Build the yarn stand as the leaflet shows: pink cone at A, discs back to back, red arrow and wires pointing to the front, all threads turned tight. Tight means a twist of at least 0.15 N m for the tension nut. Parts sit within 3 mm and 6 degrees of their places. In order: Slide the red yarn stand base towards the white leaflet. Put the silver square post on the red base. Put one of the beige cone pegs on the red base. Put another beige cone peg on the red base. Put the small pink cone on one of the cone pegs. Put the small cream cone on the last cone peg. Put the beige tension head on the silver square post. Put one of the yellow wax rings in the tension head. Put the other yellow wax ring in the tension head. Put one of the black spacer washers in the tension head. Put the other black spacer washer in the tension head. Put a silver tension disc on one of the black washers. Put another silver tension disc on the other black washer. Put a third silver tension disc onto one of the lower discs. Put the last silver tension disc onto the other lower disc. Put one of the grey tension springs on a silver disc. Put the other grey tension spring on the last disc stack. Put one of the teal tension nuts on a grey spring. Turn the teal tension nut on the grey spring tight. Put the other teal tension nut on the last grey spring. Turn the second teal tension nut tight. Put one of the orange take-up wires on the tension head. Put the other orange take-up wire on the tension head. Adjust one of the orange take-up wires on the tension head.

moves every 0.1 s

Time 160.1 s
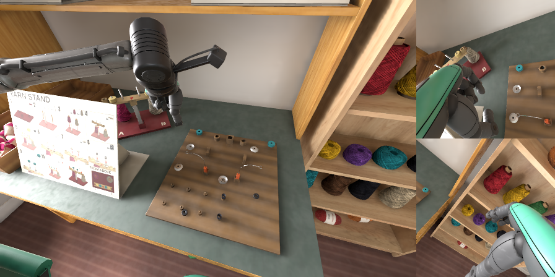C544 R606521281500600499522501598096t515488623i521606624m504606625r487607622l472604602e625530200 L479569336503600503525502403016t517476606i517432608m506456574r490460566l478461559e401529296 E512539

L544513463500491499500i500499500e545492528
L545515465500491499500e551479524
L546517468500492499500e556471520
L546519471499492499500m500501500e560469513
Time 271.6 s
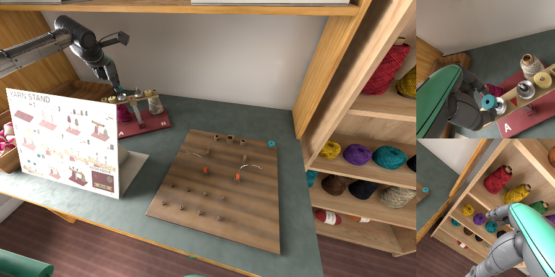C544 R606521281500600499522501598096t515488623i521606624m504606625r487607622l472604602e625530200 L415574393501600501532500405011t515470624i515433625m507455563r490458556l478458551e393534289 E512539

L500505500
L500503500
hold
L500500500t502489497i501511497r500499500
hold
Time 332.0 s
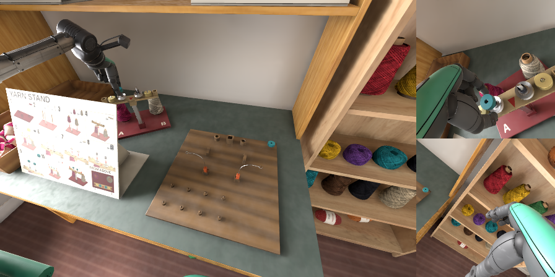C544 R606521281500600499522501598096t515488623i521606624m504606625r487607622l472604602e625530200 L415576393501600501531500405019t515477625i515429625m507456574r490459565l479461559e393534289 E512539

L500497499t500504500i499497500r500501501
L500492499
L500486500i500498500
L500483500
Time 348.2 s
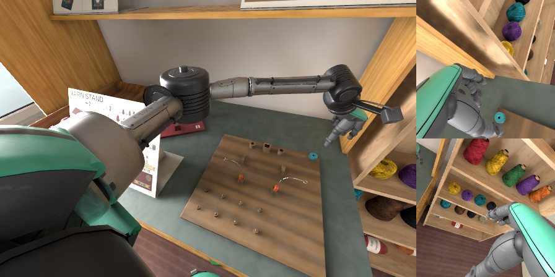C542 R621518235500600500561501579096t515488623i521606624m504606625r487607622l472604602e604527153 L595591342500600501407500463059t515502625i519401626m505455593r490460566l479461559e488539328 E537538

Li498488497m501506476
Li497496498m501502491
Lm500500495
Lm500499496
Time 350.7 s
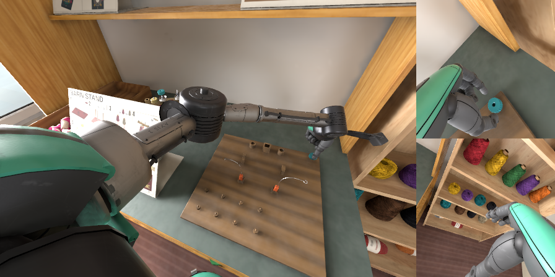C542 R621518235500600500561501579096t515488623i521606624m504606625r487607622l472604602e603527153 L592615351499600500443500418023t515480624i515427625m506456575r490460566l479461560e494548323 E537538

L499514501
L499513501
L500509500
L500505500
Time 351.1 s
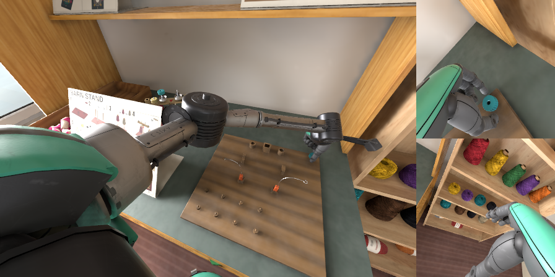C542 R621518235500600500561501579096t515488623i521606624m504606625r487607622l472604602e603527153 L592619351499600500443500418023t515480624i515427625m506456575r490460566l479461560e495551322 E537538

hold
hold
Lt500497500i500502500
Lt500495500i500504500
hold
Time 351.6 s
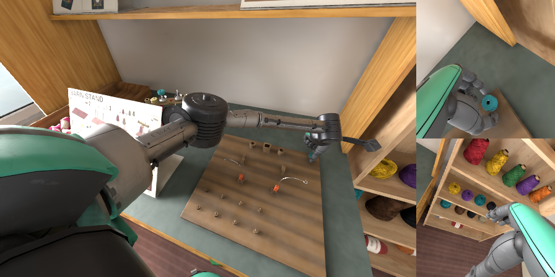C542 R621518235500600500561501579096t515488623i521606624m504606625r487607622l472604602e603527153 L592620352499600500443500418020t515477624i515428625m506456575r490460566l479461560e495551322 E537538

Lt500496500i500504500
Lt500497500i500504500
Lt500497500i500504500
Lt500497500i500504500
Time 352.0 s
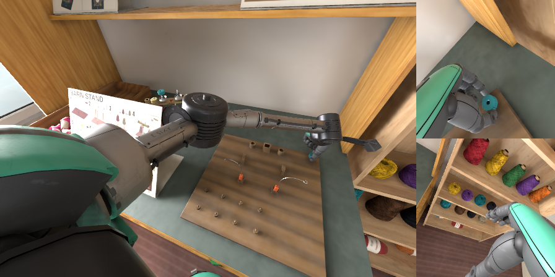C542 R621518235500600500561501579096t515488623i521606624m504606625r487607622l472604602e603527153 L592620352499600500443500418014t515473624i515432625m506456575r490460566l479461560e495551322 E537538

Lt500499500i500499500
Lt500497499i500503499m500500499l500500499
Lt501493498i501508498m500500497r500499498l500500497
Lt501490497i502512497r500500497
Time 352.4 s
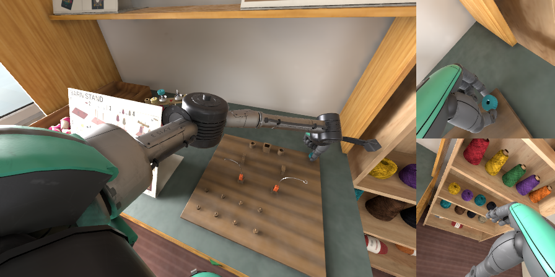C542 R621518235500600500561501579096t515488623i521606624m504606625r487607622l472604602e603527153 L592620352499600500443500418012t515472624i515433625m506456574r490460565l479461559e495551322 E537538

Li501510498m500500497
Lt500490498i501510498m500500497r500500497l501499498
Lm500500497r500500497l501499498
Lm500500497l501499498
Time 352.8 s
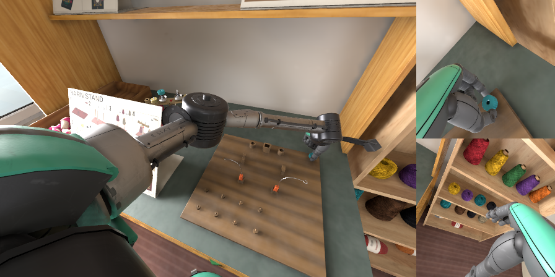C542 R621518235500600500561501579096t515488623i521606624m504606625r487607622l472604602e603527153 L592620352499600500443500418012t515472624i515434625m506456569r490460561l479460555e495551322 E537538

Lm500500497r500500497l500500498
L500497500
L500493500m500500497r500499497l500500498
L495487502
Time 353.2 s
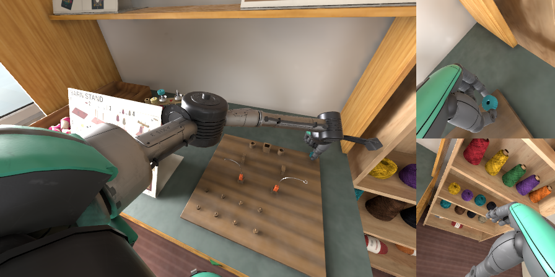C542 R621518235500600500561501579096t515488623i521606624m504606625r487607622l472604602e603527153 L592618352499600500443500418012t515472624i515434625m506456566r491460558l479460553e495551322 E537538

L488482505m500500497l500499498
L476477510r499499499e473486517
L465473514500499500500e462483521
L455472518500497500500m500499499r499499499l500499499e455483521
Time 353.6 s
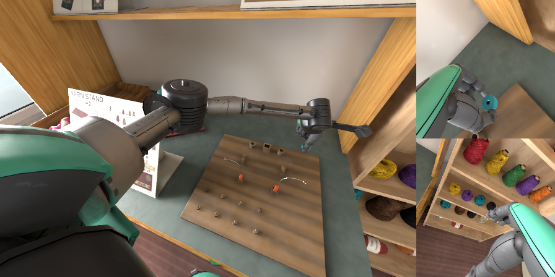C542 R621518235500600500561501579096t515488623i521606624m504606625r487607622l472604602e603527153 L582609356500600501444501417012t515472624i515434625m506456564r490459557l478459552e485546329 E537538

L451473520499495500500e453485518
L449474521499493500500e453486514
L449476521499492500500r500498499e454487511
Re499499499 L449476521500491500500
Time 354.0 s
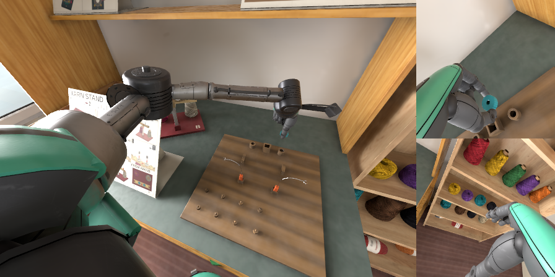C542 R621518235500600499561501579096t515488623i521606624m504606625r487607622l472604602e603527153 L562599364501600500452501412012t515472624i515434625m506455563r490457556l478458551e467540335 E537538

L448477521500490501500
L448476522499489501500
L448478522499488500500
L448478522499488500500
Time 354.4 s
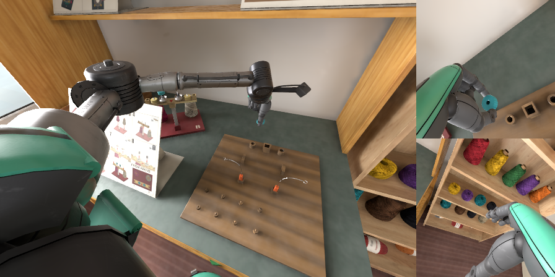C542 R621518235500600500561501579096t515488623i521606624m504606625r487607622l472604602e604527153 L541590373501600501466501406012t515472624i515434625m506455563r490457556l478458551e450537336 E537538

L448478522500488500500
L448479522500488501500e466491493
L448479521500487501500e466491491
L448480521499488501500e468492490
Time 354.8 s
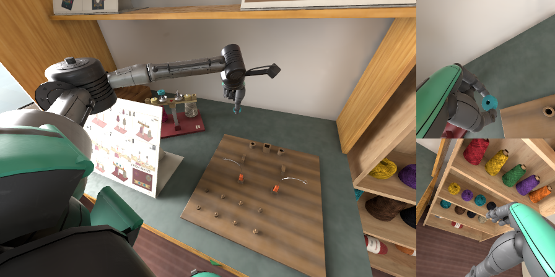C542 R621518235500600500561501579096t515488623i521606624m504606625r487607622l472604602e604528154 L524583381500600501480501402012t515472624i515434625m506455563r490457556l478458551e435534333 E537538

L448480521499488500500
L447480522500489500500
L447480522500489500500
L447481522500490501500
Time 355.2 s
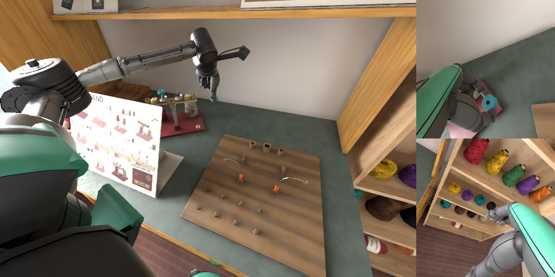C542 R621518235500600500561501579096t515488623i521606624m504606625r487607622l472604602e604527153 L500574391501600500498500400012t515472624i515434625m506455563r490457556l478458551e423532328 E537538

L448482521500491500500
L447483521500493500500
L447484522500494500500
L450486521500496501500
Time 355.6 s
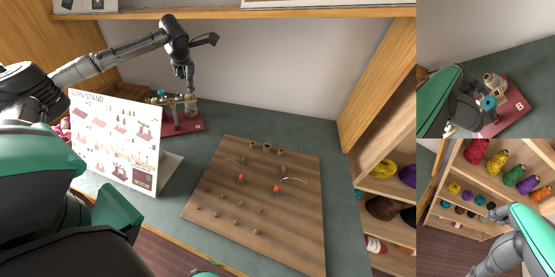C542 R621518235500600500561501579096t515488623i521606624m504606625r487607622l472604602e603527153 L479567400501600500507500400012t515472624i515434625m506455563r490457556l478458551e414532323 E537538

L455490519
L465496514
L478501509
L490503504
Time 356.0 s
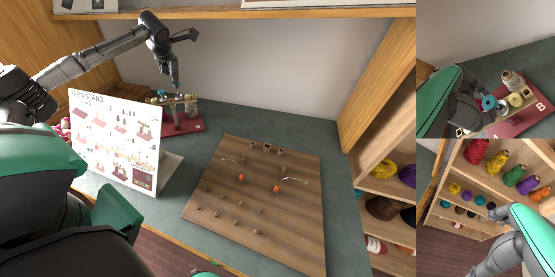C542 R621518235500600500561501579096t515488623i521606624m504606625r487607622l472604602e604527153 L467566405500600500508500400012t515472624i515434625m506455563r490457556l478458551e410532319 E537538

hold
L500501500
hold
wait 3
L501499500
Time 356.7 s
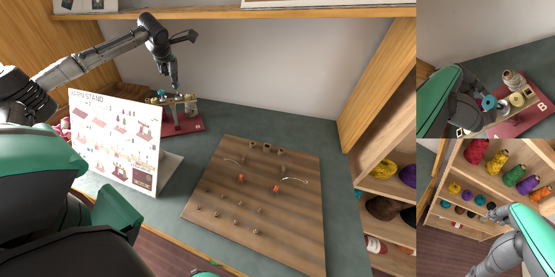C542 R621518235500600500561501579096t515488623i521606624m504606625r487607622l472604602e604527153 L466567405500600500508500400012t515472624i515434625m506455563r490457556l478458551e409532319 E537538

hold
hold
hold
L500500500500500499500
L500500500501500499500
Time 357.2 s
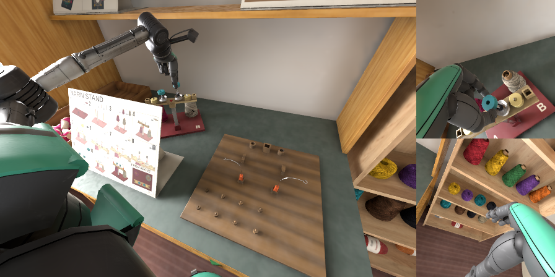C542 R621518235500600500561501579096t515488623i521606624m504606625r487607622l472604602e603527153 L467567405501600500508500400012t515472624i515434625m506455563r490457556l478458551e409532319 E537538

L499501500501500499500
L499503500
L499505500
L500506500
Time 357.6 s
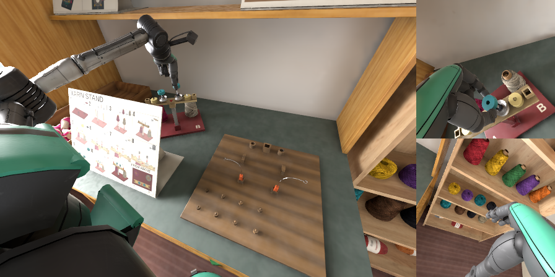C542 R621518235500600500561501579096t515488623i521606624m504606625r487607622l472604602e604527153 L466568405501600501508501400012t515472624i515434625m506455563r490457556l478458551e409533319 E537538

L500505500
L500504500
L500503500
L500503500
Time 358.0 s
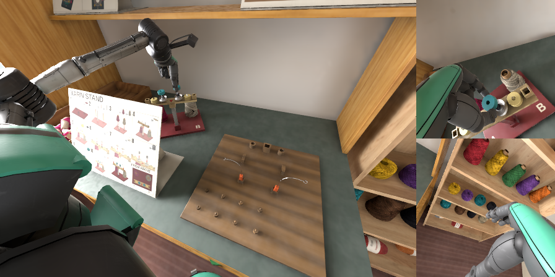C542 R621518235500600500561501579096t515488623i521606624m504606625r487607622l472604602e603527153 L467570405501600501508501400012t515472624i515434625m506455563r490457556l478458551e409533319 E537538

L500504500
L500505500
L500506500
hold
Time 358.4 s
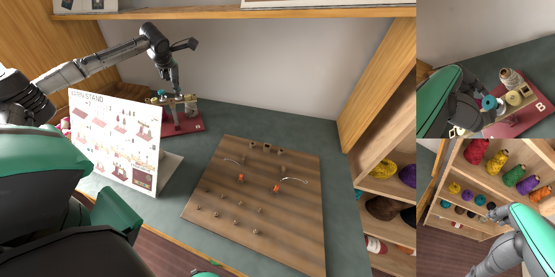C542 R621518235500600500561501579096t515488623i521606624m504606625r487607622l472604602e603527153 L467572405501600501508501400012t515472624i515434625m506455563r490457556l478458551e409533318 E537538

hold
L500500500
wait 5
Lt501487497i502513497
Lt501497499i501503499m500500501r500500501l500500501
Lt500505500i500495500m500500502r500501502l500501502
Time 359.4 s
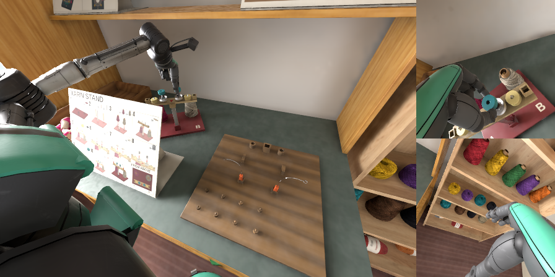C542 R621518235500600500561501579096t515488623i521606624m504606625r487607622l472604602e603527153 L467572405501600501508501400013t515472624i516433625m506455563r490457556l478458551e409533318 E537538

L500500500m500500503r500501503
Lt500504500i499496500m500500503l501501502
Lt501502500m500500503r500500502
Lt502501500l501500502
Lt502498500i500502500r500500501
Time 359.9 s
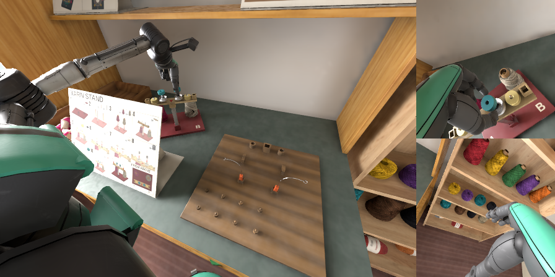C542 R621518235500600500561501579096t515488623i521606624m504606625r487607622l472604602e603527153 L467572405501600501508501400019t516476624i515429625m506455568r490458560l479459554e409533318 E537538

Lt501493499i501508499m500500501r500500501
Lt500486498i501514498
Lt500484497i502516497m500500501
Lt497487497m500500501r500500501l500500501
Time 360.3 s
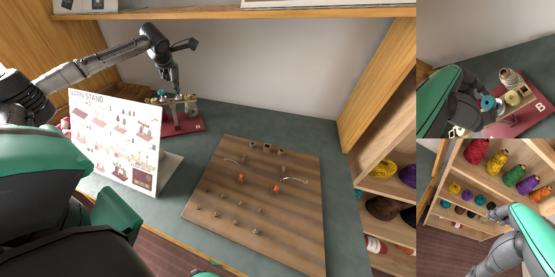C542 R621518235500600500561501579096t515488623i521606624m504606625r487607622l472604602e603527153 L467572405501600501508501400011t517471624i515434625m507455568r490458560l479459555e409533318 E537538

Lt497487497
Lt496487497i504514496m500500501
L500500500t496486497i505515496
Lt496485497i506515496
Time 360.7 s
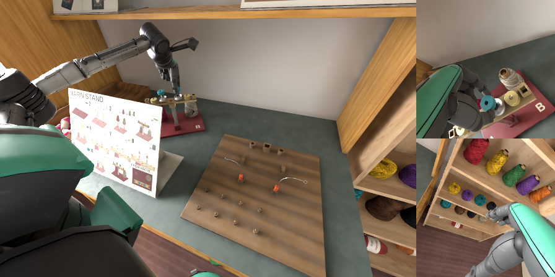C542 R621518235500600500561501579096t515488623i521606624m504606625r487607622l472604602e603527153 L467572405501600501508501400010t511471624i519435626m507455569r490458561l478459556e409533319 E537538

Lt497483497i504516496
Lt499483497i503516496
Lt501483498
Li499515496
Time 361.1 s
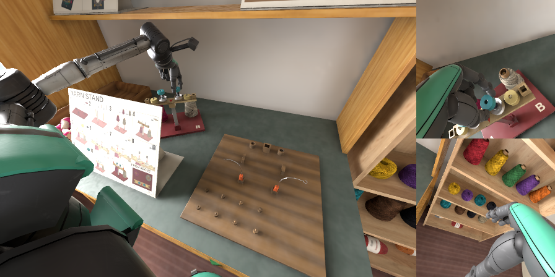C542 R621518235500600500561501579096t515488623i521606624m504606625r487607622l472604602e603527153 L467572405501600501508501400003t502465624i528440626m507455569r490458561l478459556e409533319 E537538

Lt497499500i503501500
Lt495503500i504498500
Li503496500m500500501
Lt502507500i498493500
